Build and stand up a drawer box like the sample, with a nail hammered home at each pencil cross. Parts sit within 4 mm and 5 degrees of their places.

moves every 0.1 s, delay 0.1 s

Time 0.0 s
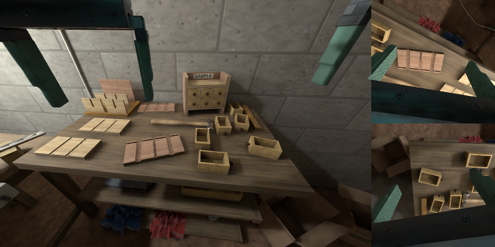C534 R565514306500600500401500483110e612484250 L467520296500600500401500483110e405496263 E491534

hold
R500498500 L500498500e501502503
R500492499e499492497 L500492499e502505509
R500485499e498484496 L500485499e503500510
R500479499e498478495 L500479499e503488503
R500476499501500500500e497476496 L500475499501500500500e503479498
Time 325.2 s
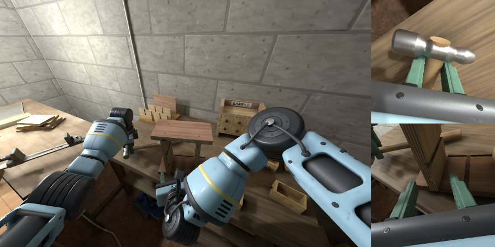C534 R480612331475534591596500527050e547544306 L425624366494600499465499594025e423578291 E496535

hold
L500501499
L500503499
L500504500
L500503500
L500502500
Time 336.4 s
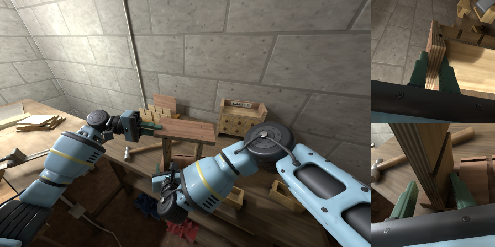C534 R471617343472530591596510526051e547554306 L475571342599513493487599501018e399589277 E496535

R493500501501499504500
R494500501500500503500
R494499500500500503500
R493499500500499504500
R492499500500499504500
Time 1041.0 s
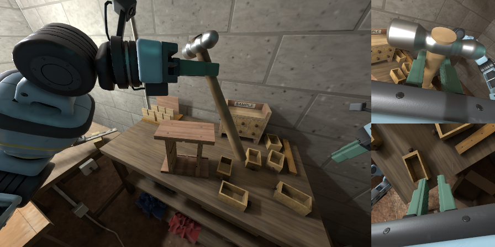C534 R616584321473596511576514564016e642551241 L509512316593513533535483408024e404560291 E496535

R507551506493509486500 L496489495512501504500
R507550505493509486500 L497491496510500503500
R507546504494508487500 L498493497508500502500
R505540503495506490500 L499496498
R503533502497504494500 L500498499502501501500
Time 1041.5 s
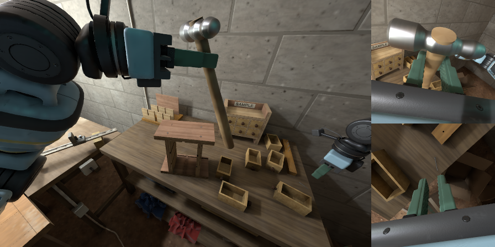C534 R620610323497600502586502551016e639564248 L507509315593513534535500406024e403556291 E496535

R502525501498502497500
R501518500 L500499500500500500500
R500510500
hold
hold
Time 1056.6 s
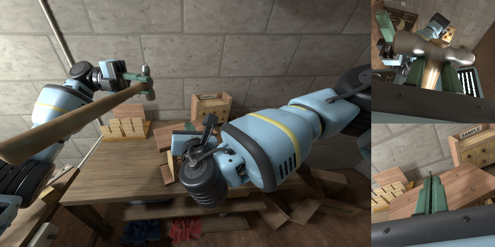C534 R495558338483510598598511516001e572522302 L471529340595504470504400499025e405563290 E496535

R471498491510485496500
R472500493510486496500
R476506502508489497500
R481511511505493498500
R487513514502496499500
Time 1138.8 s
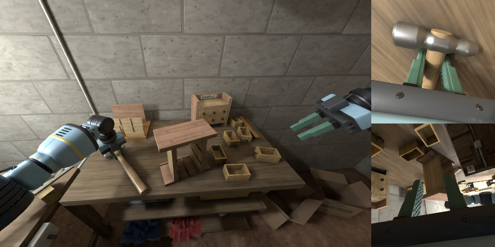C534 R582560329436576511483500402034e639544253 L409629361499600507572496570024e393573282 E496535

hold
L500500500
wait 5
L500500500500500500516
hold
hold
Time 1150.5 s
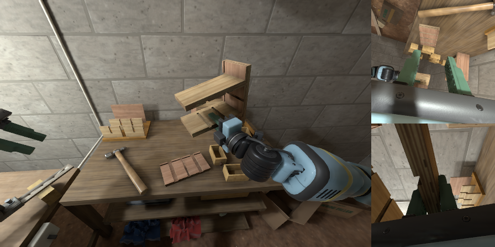C534 R520559353462499592512599506018e615569283 L397560314565573521470500595040e355558236 E496535

hold
hold
hold
R502497500498500506500
R504495501495500512500
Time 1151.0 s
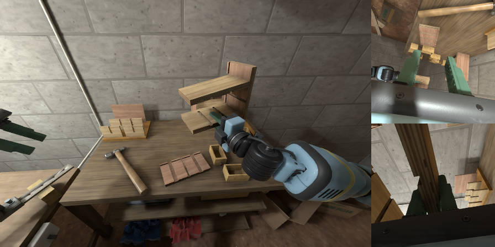C534 R521558353462499592503600502018e616569283 L397560314565573521470500595040e355558236 E496535

R505495501495500514500
R504495500495500514500
R504495500495500515500
R504494501495500514500
R504497501495500514500
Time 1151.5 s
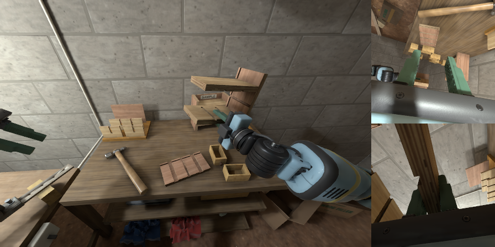C534 R523557354462500592475596490018e617572281 L397560314565573521470500595040e355558236 E496535

R505497501496500514500
R505498501495500514500e501503497
R504497501495500514500e502502497
R504498500495500514500
R504499500495500514500
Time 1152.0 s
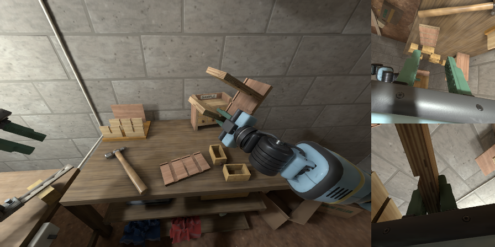C534 R525556354462499593449584480018e617575279 L397560314565573521470500595040e355558236 E496535

R504499501495500514500
R504498501496500514500
R504499500496500513500
R505500500495499513500
R506502501494498513500
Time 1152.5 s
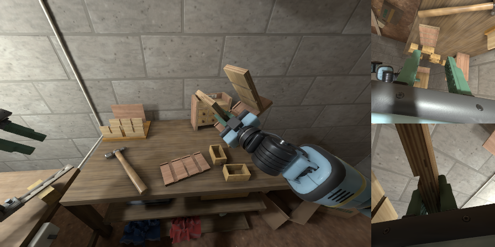C534 R528556355461499592428563471018e618579276 L397561314565573521470500595040e355558236 E496535

R507505501494497513500
R507507501494495512500
R507508501494494511500
R507509501494493511500
R507509500493493511500
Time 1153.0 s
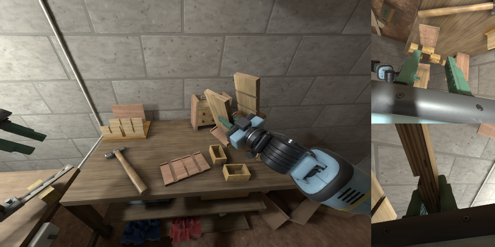C534 R531561356452501588419539455018e622580270 L396561314565573521470500595040e355558236 E496535

R508509500493494511500
R508508501494494511500
R507509501494494511500
R507507501495494510500
R506507500495495509500
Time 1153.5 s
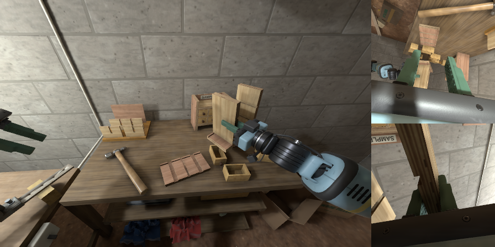C534 R535566357441502581420513441018e627580264 L396561314565573521470500595040e355558236 E496535

R505505500496496508500
R504504500497497506500
R503502500499498503500
R502500500500499501500
hold
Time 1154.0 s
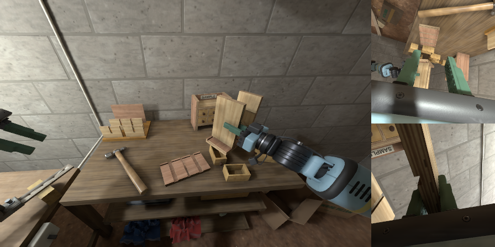C534 R537569357436500577423500436018e628579262 L396561314565573521470500595040e355558236 E496535

hold
hold
L508503501501503502540
R499499499501500500500 L516507504501507504540
L525512507502510506540
R500499500 L531515509503512507540
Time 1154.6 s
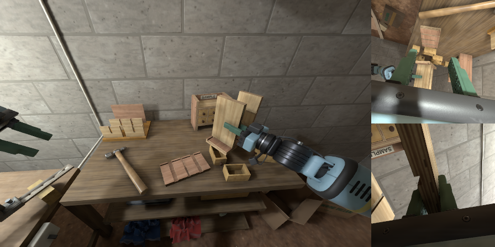C534 R537569357436500577423500436018e628579262 L401563315564575517477498597066e357561241 E496535

L535517509504514508536
L537517509504515508500
L538517510504516508500
L538518510504516508500
L538518510504515508500
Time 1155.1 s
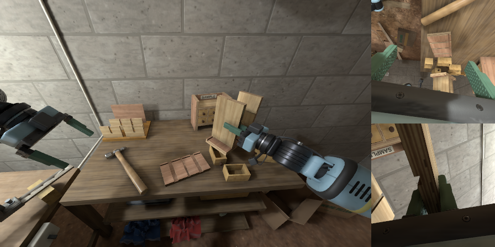C534 R537569357436500577423500436018e628579262 L421572321555583506505490599109e366566258 E496535

L538518511505515508500
L537517511505516508500
L537517511504516509500e525499528
L538517511504515509500e523491526
L537517511504515508500e525492525
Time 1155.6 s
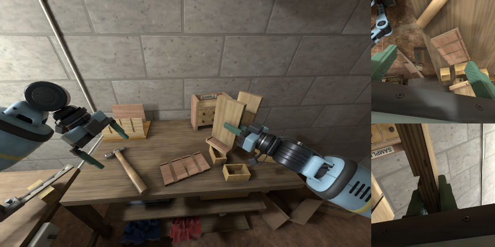C534 R537569357436500577423500436018e628579262 L441582327542591497537486592109e380566274 E496535

L537517511504516508500e530497525
L537518511504515508500e533499524
L537517511505515508500
L537517511505515508500
L537518511504515508500
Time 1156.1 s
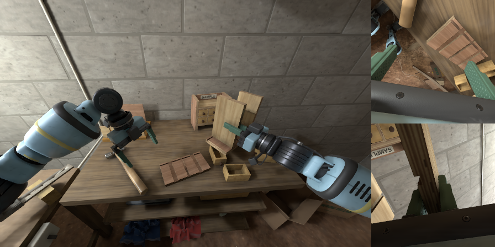C534 R537569357436500577423500436018e628579262 L461591333526596494564487576109e398565287 E496535

L537517512504516508500
L537517512505516508500
L537516512505515508500
L537516512505515508500
L535517511504514508500
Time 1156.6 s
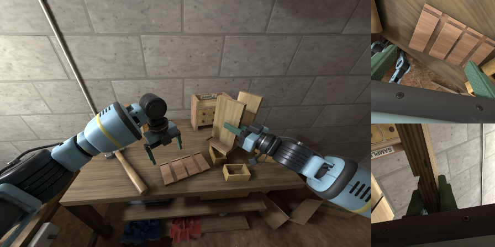C534 R537569357436500577423500436018e628579262 L481601340509599496584494553109e421563295 E496535

L529519509503512507500
L520521507503509505500
L510522504
L503519501501501500500
L500511500
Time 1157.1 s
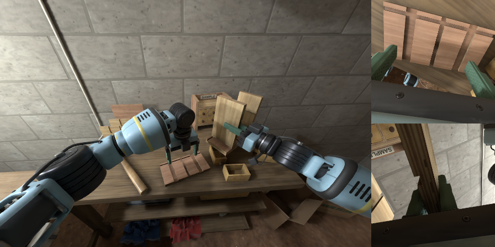C534 R537569357436500577423500436018e628579262 L493612344500600500592500538109e433565296 E496535

hold
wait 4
L500499499
hold
hold
hold
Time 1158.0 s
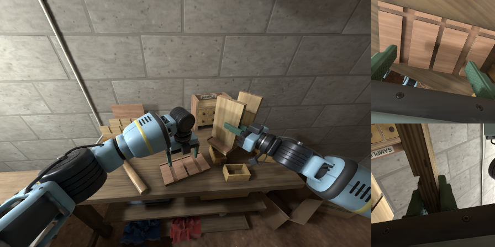C534 R537569357436500577423500436018e628579262 L493613344500600500592500538109e433565295 E496535

L501506500
L502513500
L503517500500501501500
L503516500
L503514500
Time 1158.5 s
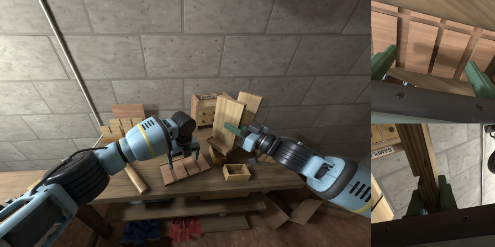C534 R537569357436500577423500436018e628579262 L494620344499600500593501537109e435568295 E496535

L502511500499500500500
L501506500
hold
hold
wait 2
L500502500
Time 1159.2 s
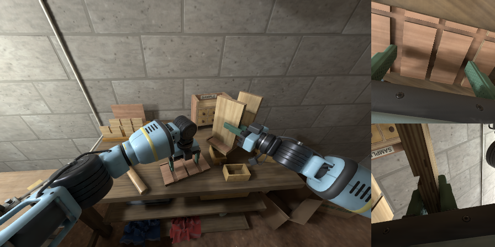C534 R537569357436500577423500436018e628579262 L494623344499600499593501537109e436569294 E496535

L500503500
L500504499
L500504499
L500504499
L500503500501500501500
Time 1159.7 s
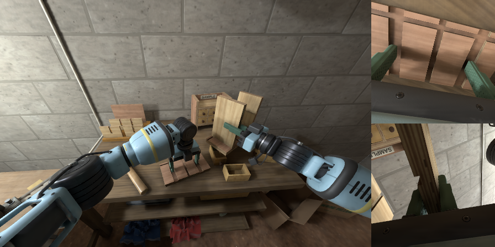C534 R537569357436500577423500436018e628579262 L494625344499600499593501537109e436570294 E496535

L500503500
L500502500500500500500
hold
hold
L500500499
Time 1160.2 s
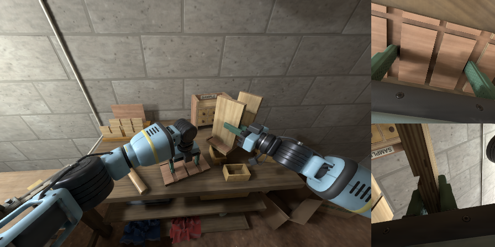C534 R537569357436500577423500436018e628579262 L494626344498600499593502537109e437571294 E496535

hold
L499500500500500500460
L500500500500500500460
L500499500500500500460
L500499500500500500490
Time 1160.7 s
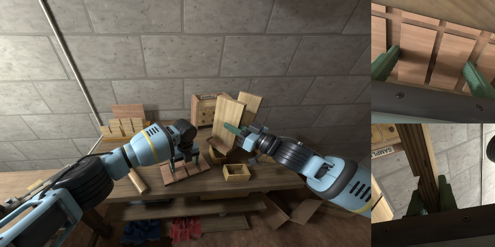C534 R537569357436500577423500436018e628579262 L494626344498600499593502537100e436571294 E496535

L500499500500500500490
L500499499500500500490
Le498496501
hold
hold
L500499500
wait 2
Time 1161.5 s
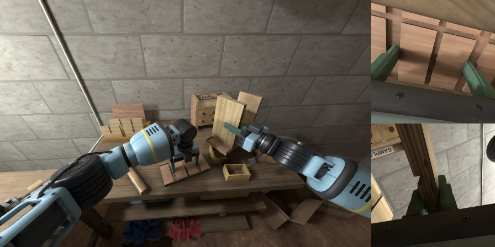C534 R537569357436500577423500436018e628579262 L494626344499600499593502537100e436570294 E496535

L500489499
L498478499500499500500
L492471497500495499500
L484469494500491497500
L476473492499487496500
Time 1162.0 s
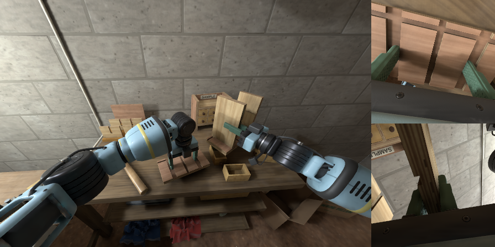C534 R537569357436500577423500436018e628579262 L491615342501600500590500544100e430567295 E496535

L470479491499484496500
L469483490499483496500
L469483490499483496500
L469483490499483495500
L469482490499483495500
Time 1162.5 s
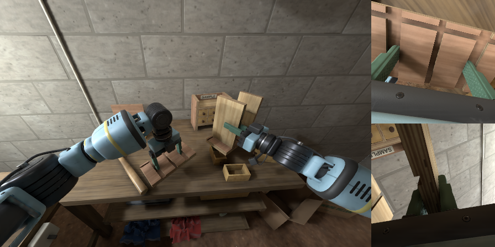C534 R537569357436500577423500436018e628579261 L475605337509600500571494570100e411568291 E496535

L469482490499483495500e467497489
L470483490498483495500
L469482490498483496500
L469482490499484496500
L469483491499483495500
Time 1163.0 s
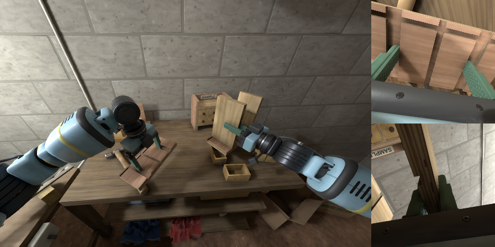C534 R537569357436500577423500436018e628579261 L458596332517599502545490589100e393567284 E496535

L469483491499483495500
L469482491499483496500
R498499499 L469482490499483496500
R490501497502501500500 L469483490499483495500
R479505493502502500500e487519506 L469483491499483495500
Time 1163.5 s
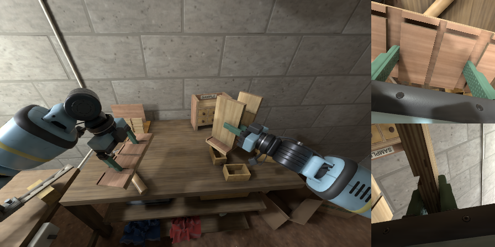C534 R536569356437500578422500437018e627581262 L441587327524597508513489599100e379566273 E496535

R468508489501504499500e478529509 L468482491499483495500
R460510487501506499500e467538511 L469482491499484495500
R454512485501506500500 L469482491499483496500
R452512484501506500500 L469483491499483496500
R452513484501506500500 L469483491499483495500
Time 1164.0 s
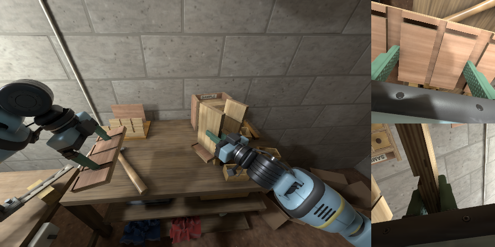C534 R515576350446501584416500446018e608601267 L425577322528595515480491598100e367562261 E496535

R452512483502506500500e445536503 L468482491499483495500e481489474
R452513484501506499500 L468482491499483495500e482488473
R452513484501506499500 L469482491500483496500
R453513484501506499500 L469483491500484496500
R457515485501506500500e449519488 L469483491499484495500
